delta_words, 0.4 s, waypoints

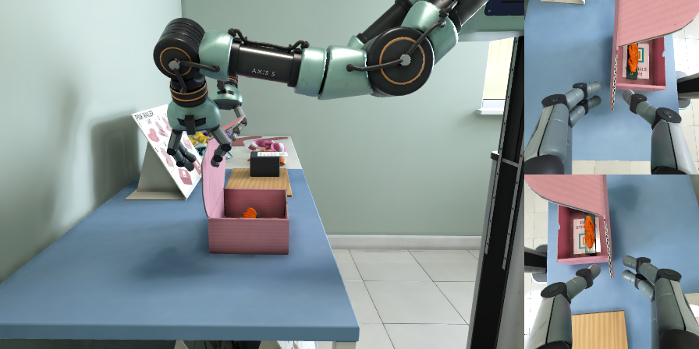R -104 157 1062, -3 84 -54, -100 1 6, 30, tips 0 -24 145, 12 23 147, -12 23 146. L -116 158 743, 2 84 54, 100 -1 -3, 30, tips 0 24 146, 12 -23 146, -12 -23 146. Base. Camera 373, 0 24 97, 100 0 0

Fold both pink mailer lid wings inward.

R right 1 down 7 near 6 tipaway 0 close 6t500504500i500495500m500496500 L down 6 away 5 tipleft 1 close 5t500495500i500503500m500503500
